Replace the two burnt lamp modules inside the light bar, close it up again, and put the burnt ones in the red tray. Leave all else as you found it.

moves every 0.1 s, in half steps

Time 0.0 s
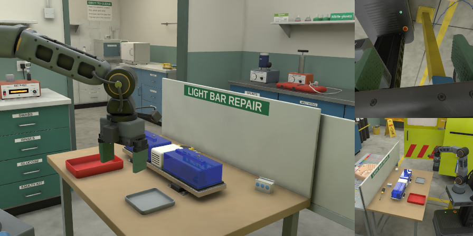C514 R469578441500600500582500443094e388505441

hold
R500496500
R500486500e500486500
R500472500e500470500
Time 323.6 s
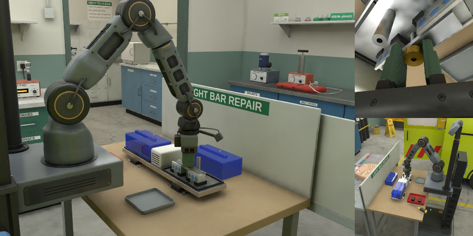C514 R511609525500600500493500400025e470488507

R500498500500614500500
R500498500500616500500
R500498500500616500500
R500498500500614500500
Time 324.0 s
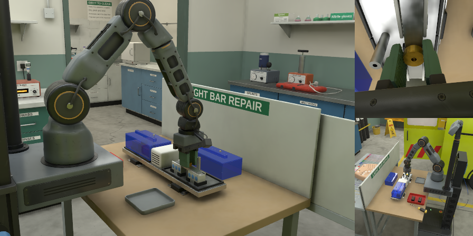C514 R511609525500600499421500439025e470488507

R500498500501614498500
R500498500501614498500
R500498500503614499500
R500498500502614501500
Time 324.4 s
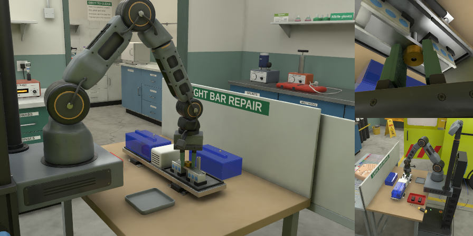C514 R511609525500600500402500518025e470488507

R500498500500616500500
R500498500500608500510
R500498500500570500509
R500498500500522500500
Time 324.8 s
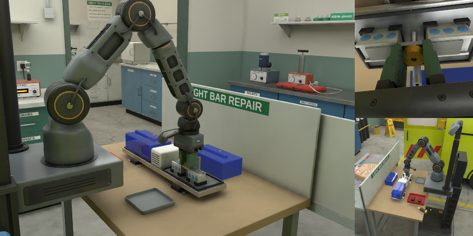C514 R511609525500600500438500578025e470488507

R500498500500460500500
R500498500500410500500
R500498500500388500500
R500500500500386500500
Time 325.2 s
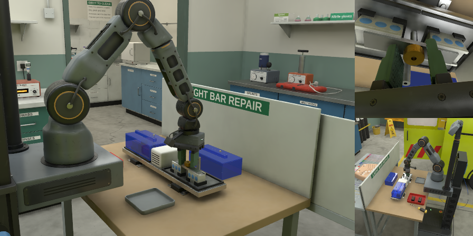C514 R511609525500600500407500538034e470487507

R500500500500386500500
R500500500500386500500
R500500500498384499500
R500500500498384499500
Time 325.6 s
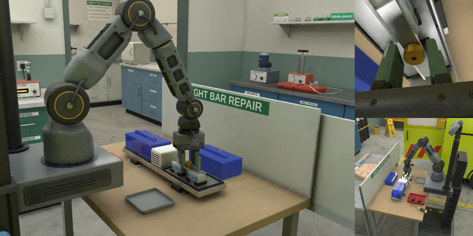C514 R511609525500600500410500456034e469487507

R500500500500386500500
R500500500500386500500
R500500500500386500500
R500500500500384500500
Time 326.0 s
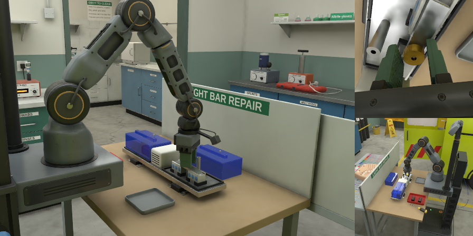C514 R511609525500600500464500407034e469487507

R500500500500384500500
R500500500500386500500
R500500500498386499500
R500500500498386499500
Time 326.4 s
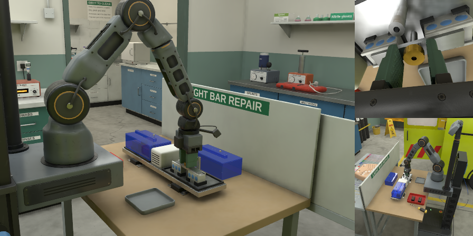C514 R511609525500600500555500416034e470487507

R500500500500386500500
R500500500500384500500
R500500500500384500500
R500500500498386499500
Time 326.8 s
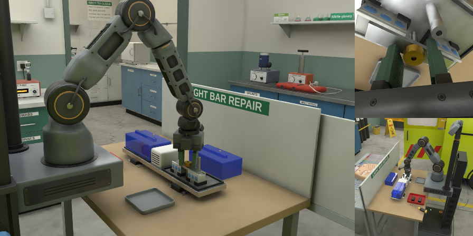C514 R511609525500600500599500486034e470487507

R500500500498386499500
R500500500500384500500
R500500500500386500500
R500500500500386500486
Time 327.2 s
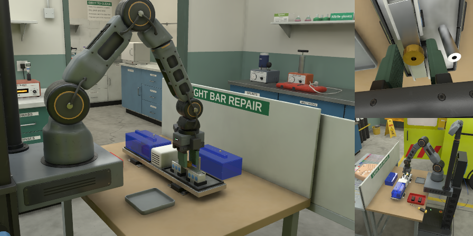C514 R511609525500600500577500564034e470487507

R500500500500384500500
R500500500500392500500
R500500500500432500500
hold
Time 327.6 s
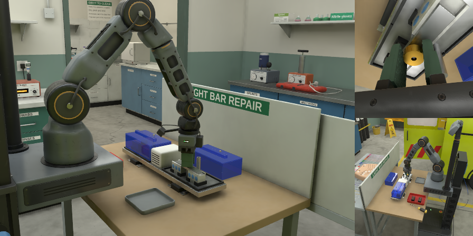C514 R511609525500600500519500598025e470488507

hold
R500500500500500500493
hold
R500500500500500500504
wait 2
R500500500500548500500
R500500500500594500500
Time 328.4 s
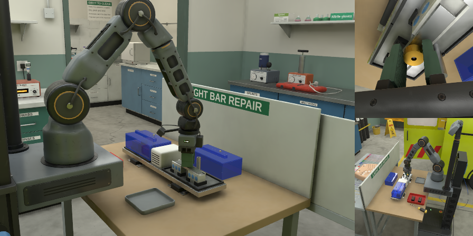C514 R511609525500600500527500596025e470488507

R500500500500612500500
R500500500500614500500
R500500500500614500500
R500500500500614500500
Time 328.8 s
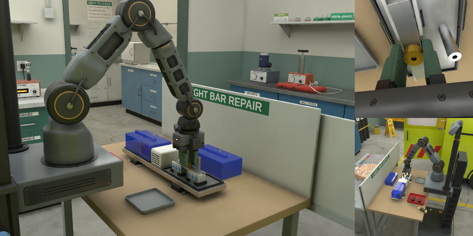C514 R511609525500600500589500545025e470488507

R500500500500614500500
R500500500500616500500
R500500500500616500500
R500500500500614500500
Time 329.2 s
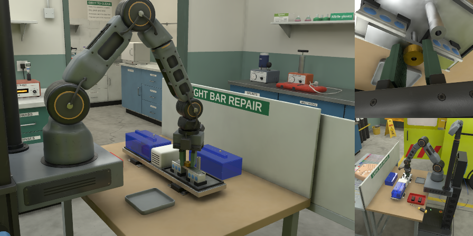C514 R511609525500600500593500463025e470488507

R500500500500614500500
R500500500500614500500
R500500500500614500500
R500500500500614500500
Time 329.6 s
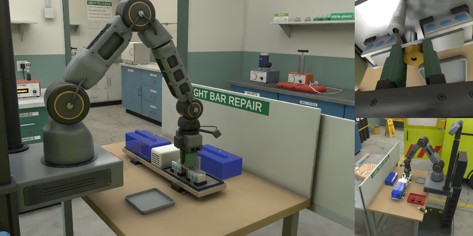C514 R511609525500600499535499406025e470488507

R500500500501614498500
R500500500501616498500
R500500500502616501500
R500500500502614501500
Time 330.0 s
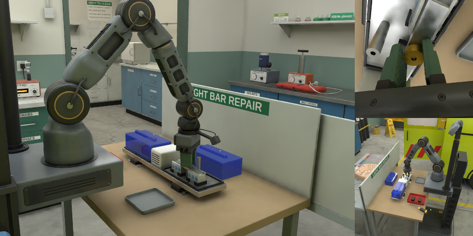C514 R511609525500600499462499407025e470488507

R500500500502614501500
R500500500501614498500
R500500500501614498500
R500500500500614500500
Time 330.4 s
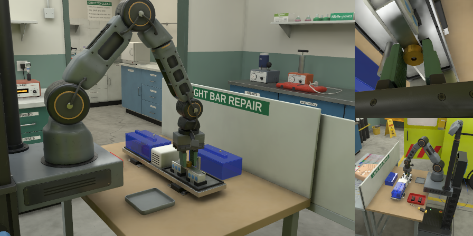C514 R511609525500600500403500476025e470488507

R500500500500616500500
R500500500500614500500
R500500500500614500500
R500500500500608500510
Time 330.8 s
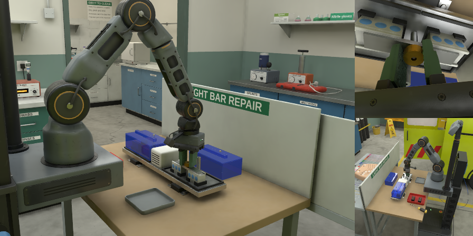C514 R511609525500600499412500548025e470488507

R500500500500570500500
R500500500501522498500
R500500500501460498500
R500498500500412500500
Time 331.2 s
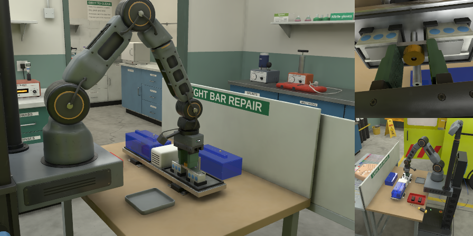C514 R511609525501600500430501571035e470487507

R500500500499390502500
R500500500500386500500
R500500500500384500500
R500500500500384500500
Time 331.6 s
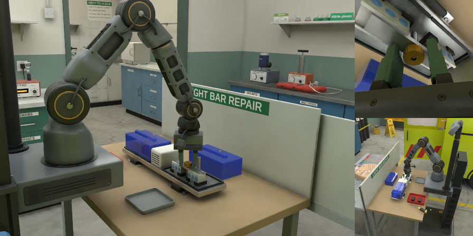C514 R511609525500600500400500497035e470487507

R500500500500384500500
R500500500500386500500
R500500500500386500500
R500500500498384499500
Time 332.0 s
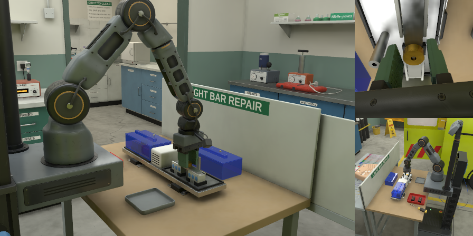C514 R511609525500600500436500423035e470488507

R500500500498386499500
R500500500500386500500
R500500500500384500500
R500500500500384500500
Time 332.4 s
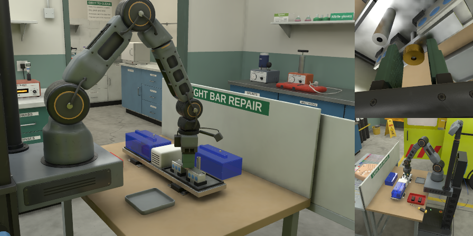C514 R511609525500600500516500401035e470488507

R500500500500386500500
R500500500500386500500
R500500500498386499500
R500500500498386499500
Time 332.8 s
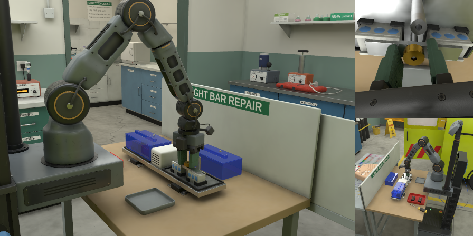C514 R511609525500600500584500446035e470488507

R500500500500386500500
R500500500500384500500
R500500500500384500500
R500500500500386500500
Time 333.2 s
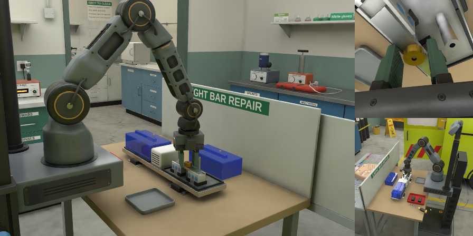C514 R511609525500600500596500528035e470488507

R500500500498386499500
R500500500498386499485
R500498500500386500500
R500498500500392500500
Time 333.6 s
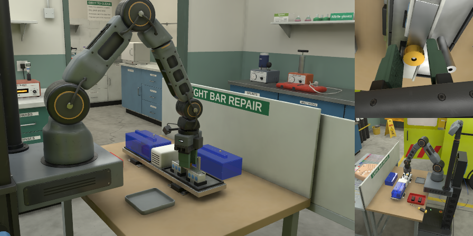C514 R511609526500600500553500585035e470488507

R500500500500432500500
R500500500500474500500
hold
R500500500500500500494
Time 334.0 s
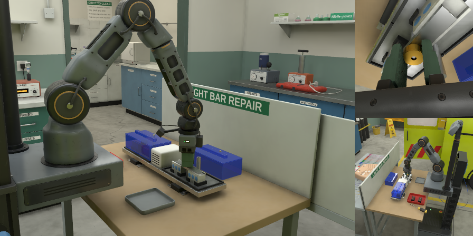C514 R511609525500600500514500599024e470487507

hold
hold
R500500500500548500500
R500500500500594500500
R500500500500612500500
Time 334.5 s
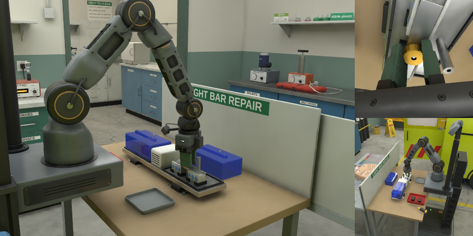C514 R511609525500600500546500589023e470487507

R500500500500614500500
R500500500502614501500
R500500500502614501500
R500500500500616500500
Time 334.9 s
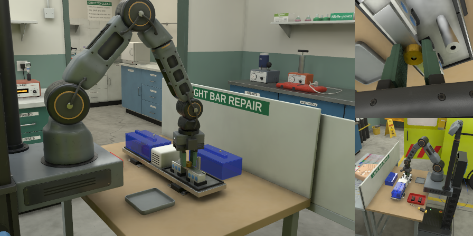C514 R511609525500600500597500526023e470488507

R500500500500616500500
R500500500500614500500
R500500500500614500500
R500500500500614500500
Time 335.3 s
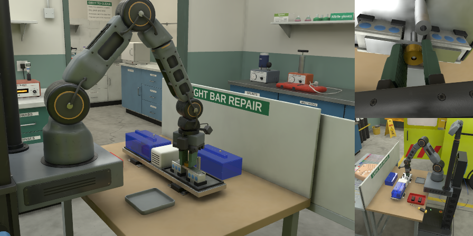C514 R511609525500600500577500436023e470488507

R500500500500614500500
R500500500500614500500
R500500500500614500500
R500500500501614498500
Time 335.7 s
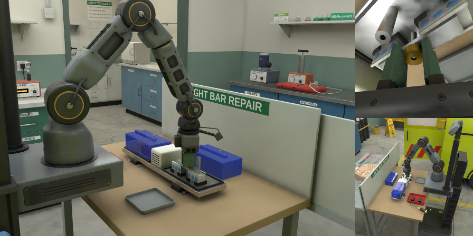C514 R511609525500600499514499401023e470488507

R500500500501616498500
R500500500502616501500
R500500500502614501500
R500500500500614500500
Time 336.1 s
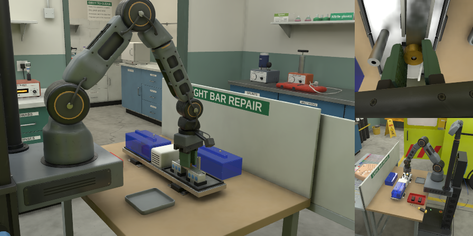C514 R511609525500600500435500424023e470488507

R500500500500614500500
R500500500501614498500
R500500500501614498500
R500500500500614500500
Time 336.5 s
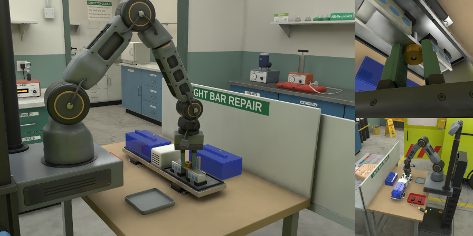C514 R511609525500600500400500508023e470488507

R500500500500614500500
R500500500501616498500
R500500500501608498511
R500500500500570500500
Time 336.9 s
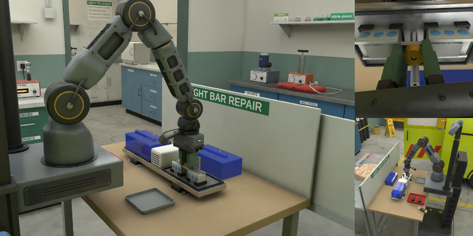C514 R511609525500600500435500576023e470488507

R500500500500522500500
R500500500500458500500
R500500500500408500500
R500500500500386500500
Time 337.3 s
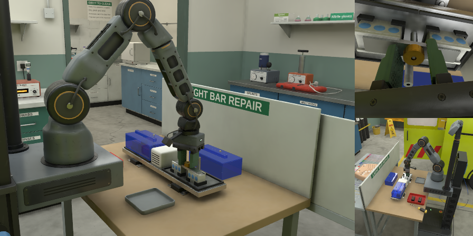C514 R511609525500600500411500546034e470488507

R500500500500382500500
R500500500500382500500
R500500500500382500500
R500500500500380500500
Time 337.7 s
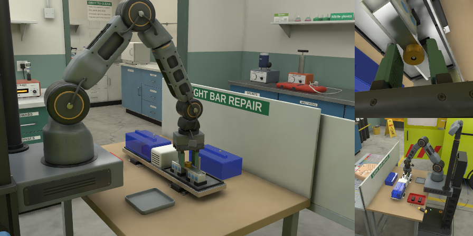C514 R511609525500600500408500462034e470488507

R500500500500380500500
R500500500500382500500
R500500500500382500500
R500500500500382500500
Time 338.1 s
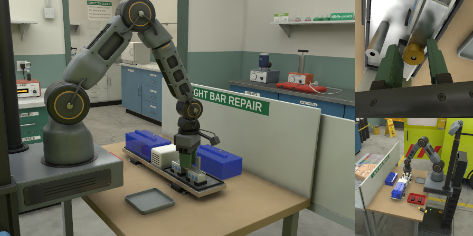C514 R511609525500600500460500408034e470488507

R500500500500382500500
R500500500498382499500
R500500500498380499500
R500500500500382500500
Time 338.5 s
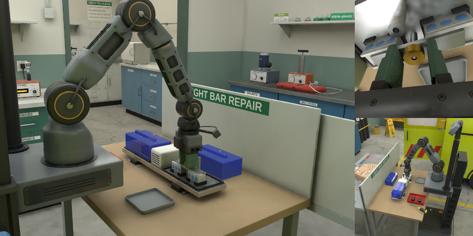C514 R511610525500600500554500416034e470488507

R500500500500382500478
R500500500500382500500
R500500500500390500500
R500500500500430500500
